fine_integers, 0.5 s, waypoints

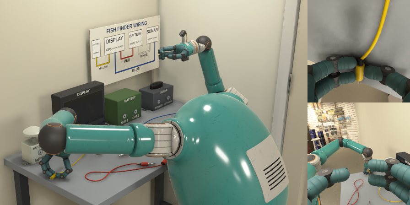R 352 -142 389, 14 99 -7, 99 -15 -6, 24, tips 0 -21 129, 12 20 130, -12 20 130. L 486 346 2, 8 26 -96, -93 -32 -17, 9, tips 0 15 128, 12 -11 131, -12 -11 131. Base. Camera -749 1293 869, 59 -73 -35, -78 -63 1
35248,-14210,38894,-13940,-11362,-12362,2427,0,-2126,12915,1151,2012,13023,-1152,2011,13023,48605,34603,177,-23582,16468,1186,935,0,1548,12848,1151,-1109,13076,-1151,-1086,13093,0,0,0

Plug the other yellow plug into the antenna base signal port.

35330,-14170,38854,-13947,-11362,-12356,2436,0,-2133,12878,1152,2048,13032,-1152,2048,13032,48696,34627,1590,-23563,16439,1185,0,0,1139,12703,1151,-643,12899,-1152,-634,12934,-1,0,1
